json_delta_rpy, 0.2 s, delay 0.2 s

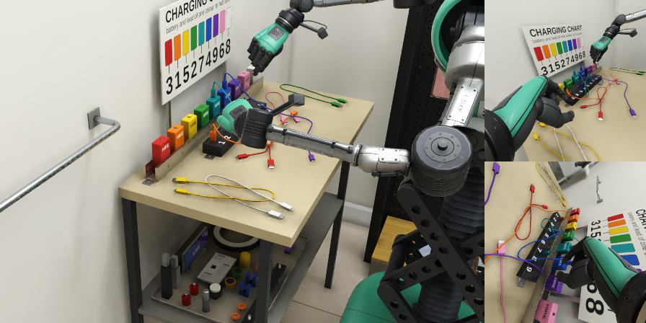R 601 -96 145, 42 -2 -91, 9 100 2, 10, tips 15 29 124, 15 64 125, 6 44 74, -10 40 66, -22 39 60. L 464 301 162, 7 -62 -78, -79 45 -42, 14, tips 15 -26 125, 15 -68 125, 6 -44 74, -10 -40 66, -22 -39 60. Base. Camera 32 1378 744, 33 -80 -50, -92 -40 4

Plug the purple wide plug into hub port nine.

{"right": {"position": {"x": 0.3, "y": -0.3, "z": -22.6}, "rotation": {"roll": 0.0, "pitch": -1.1, "yaw": 1.3}}}
